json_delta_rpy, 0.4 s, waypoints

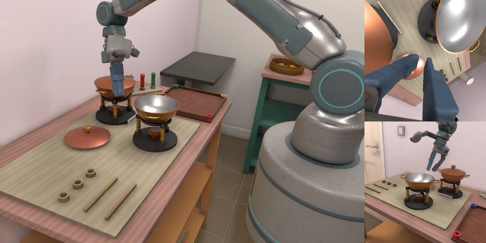R 662 53 169, -28 19 -94, -76 56 33, 17. Camera 11 726 550, 45 -77 -46, -84 -54 8

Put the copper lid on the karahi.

{"arm": {"position": {"x": 48.1, "y": 98.5, "z": -58.9}, "rotation": {"roll": -10.3, "pitch": -14.3, "yaw": -11.7}}}
